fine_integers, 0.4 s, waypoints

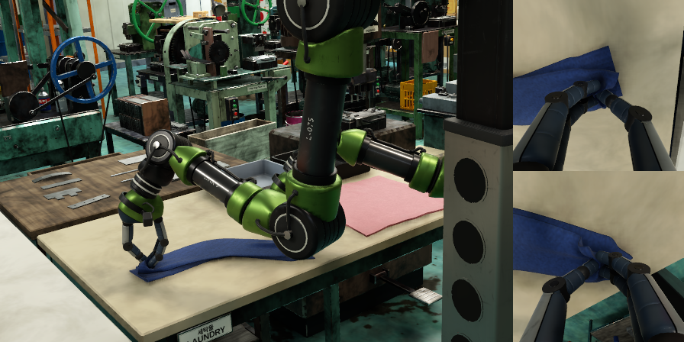R 367 163 28, 0 0 -100, -36 -93 0, 0, tips 0 -7 146, 12 5 147, -12 5 147. L 446 464 28, 0 -1 -100, 17 99 0, 0, tips 0 5 146, 12 -6 147, -12 -5 147. Base. Camera -782 717 581, 88 -37 -29, -40 -91 -7
36663,16320,2794,-30882,5690,-45,0,0,-726,14575,1151,462,14729,-1152,540,14712,44598,46440,2797,2600,31270,-77,0,0,507,14615,1152,-586,14706,-1152,-458,14721,0,0,0

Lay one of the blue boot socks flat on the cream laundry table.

36567,16332,2649,-30916,5681,86,0,0,1991,12941,1152,-1616,13577,-1151,-1498,13589,44487,46390,2611,2608,31273,-98,0,0,-2217,12974,1152,1485,13650,-1152,1606,13574,-7,13,0
